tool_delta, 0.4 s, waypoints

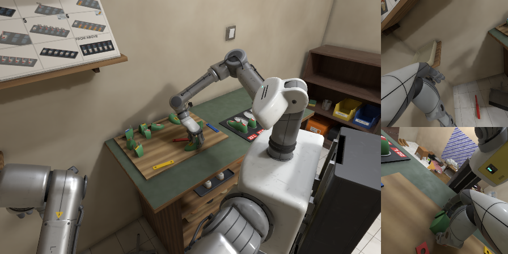R 5 726 937, 0 100 0, 69 0 -72, 43, tips 14 21 134, 26 80 135, 7 80 135, -11 43 68. L -395 511 351, 0 100 0, 84 0 -54, 104, tips 9 10 133, 25 -112 135, 7 -113 135, -11 -113 131. Base. Camera 761, -1 56 83, 100 3 0

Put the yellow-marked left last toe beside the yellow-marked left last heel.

R536506440500500515485t503531491i499483496m499484495r500501495 L500500500500500500500 B500500500
